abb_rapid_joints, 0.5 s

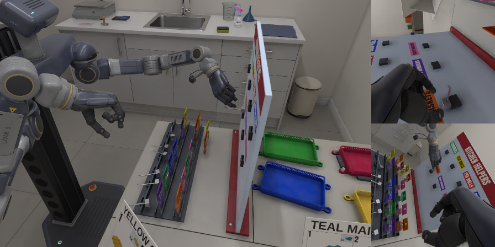R joints 63 95 -30 93 105 -101 -18, 427 -261 391, 29 0 -96, 55 82 17, 15, tips 15 25 125, 15 67 126, 6 43 75, -10 40 66, -21 39 59. L joints 30 86 -60 56 93 -57 -93, 735 145 254, 78 -1 -62, 3 100 1, 18, tips 13 -22 124, 15 -68 125, 7 -43 73, -10 -40 66, -22 -39 59. Torso joints 451. Base. Camera 705 -726 788, -15 78 -60, 98 18 0
T_ROB_R: MoveAbsJ [63.2,95.0,-29.8,93.3,104.9,-100.6,-18.2], vmax, fine, tool0;
T_ROB_R: g_MoveTo 15.5;
T_ROB_R: Set_thumb [14.6,25.0,124.6];
T_ROB_R: Set_index [15.3,67.4,125.6];
T_ROB_R: Set_middle [6.1,43.5,74.6];
T_ROB_R: Set_ring [-10.1,40.3,65.8];
T_ROB_R: Set_little [-21.5,38.9,59.4];
T_ROB_L: MoveAbsJ [30.1,85.7,-59.7,56.1,93.4,-57.2,-92.5], vmax, fine, tool0;
T_ROB_L: g_MoveTo 18.4;
T_ROB_L: Set_thumb [13.0,-22.2,124.4];
T_ROB_L: Set_index [14.8,-68.3,125.1];
T_ROB_L: Set_middle [6.7,-43.0,73.5];
T_ROB_L: Set_ring [-9.7,-40.2,65.8];
T_ROB_L: Set_little [-21.7,-39.0,59.2];
Set_torso [450.8];
Set_base [0.0,0.0,0.0];

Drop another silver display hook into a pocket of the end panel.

T_ROB_R: MoveAbsJ [63.1,95.0,-29.9,93.2,104.9,-100.5,-18.3], vmax, fine, tool0;
T_ROB_R: g_MoveTo 15.4;
T_ROB_R: Set_thumb [14.7,24.8,124.7];
T_ROB_R: Set_index [15.1,67.9,125.6];
T_ROB_R: Set_middle [6.0,43.4,74.6];
T_ROB_R: Set_ring [-10.1,40.4,65.6];
T_ROB_R: Set_little [-21.2,39.3,59.2];
T_ROB_L: MoveAbsJ [44.9,75.6,-66.4,93.5,77.0,-46.7,-69.5], vmax, fine, tool0;
T_ROB_L: g_MoveTo 15.5;
T_ROB_L: Set_thumb [14.3,-24.5,124.4];
T_ROB_L: Set_index [14.7,-67.8,125.1];
T_ROB_L: Set_middle [6.6,-43.1,73.7];
T_ROB_L: Set_ring [-9.7,-40.5,65.5];
T_ROB_L: Set_little [-21.6,-39.0,59.2];
Set_base [-0.1,0.0,0.0];
